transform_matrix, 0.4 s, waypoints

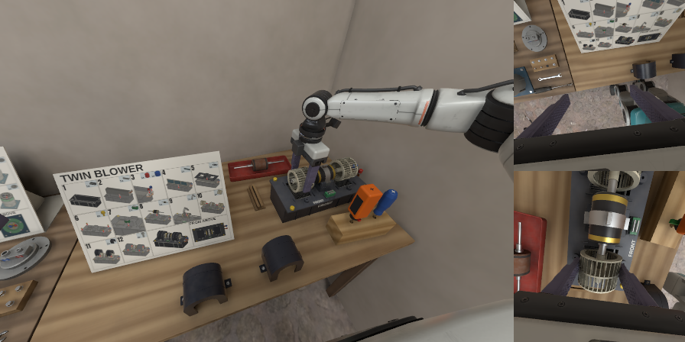R 525 -273 142, 0 0 -100, -100 -7 0, 79. L 330 320 387, 0 0 -100, 0 -100 0, 128. Base. Camera 151 -21 562, 72 -19 -67, -25 -97 0
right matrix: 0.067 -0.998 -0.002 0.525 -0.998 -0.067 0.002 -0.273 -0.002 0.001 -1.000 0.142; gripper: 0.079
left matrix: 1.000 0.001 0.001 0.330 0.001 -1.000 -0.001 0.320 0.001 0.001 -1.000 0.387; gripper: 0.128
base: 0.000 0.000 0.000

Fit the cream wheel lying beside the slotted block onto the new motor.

right matrix: 0.067 -0.998 -0.001 0.524 -0.998 -0.067 0.002 -0.274 -0.002 0.001 -1.000 0.142; gripper: 0.094
